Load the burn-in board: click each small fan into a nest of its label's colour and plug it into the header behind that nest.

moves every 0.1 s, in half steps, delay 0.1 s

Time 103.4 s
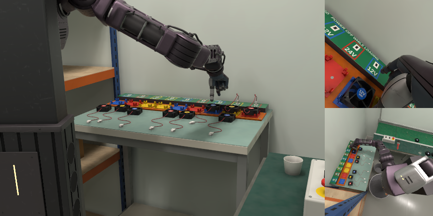C514 R552572583500600500542500591060t512490603i513588604m505537564r492534556l482532550e516518501

hold
R493496494500496500500t501508500i500492499
R487492485502488500500t500511497i500488494
R481490474502478502500t500512493i500487489
R476490467502470502500t500513487i500489488
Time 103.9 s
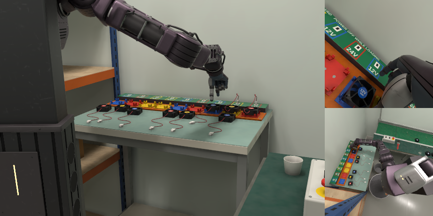C514 R551571581500600501537499593044t513499602i513576601m505536562r492534556l482532550e516517498

R472492466502464502500t500511490i500490493
R471494470503460505500t500511493i501490497
R471496472503460505500t501510497i501491499
R471496474501460504500t501505499
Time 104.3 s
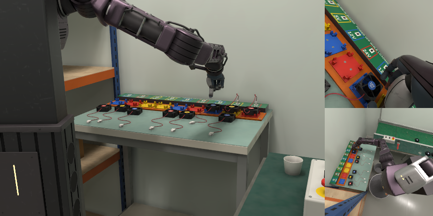C514 R546570575497600502513498599024t513514591i513563592m505536562r492534556l482532550e516515492

R472498476501460504500i500496500
R472498478501458506500i500498500
R474500478499460506500t500501500
R474500478499458504500t500504500
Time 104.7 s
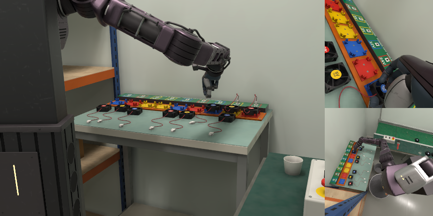C514 R540570570493600502485497599017t514517590i514558592m505536562r492534556l482532550e516516490

R472502478499458504500t500501500i501498499
R472504478499460504500t500506498i501493497m500500498r500500498l500501499
R470508478499460506500t500501500i500498500m500501500r500500499l500500501
R472512476499460506500t500506499i500496499m500500499r500500498l500500499e510486510
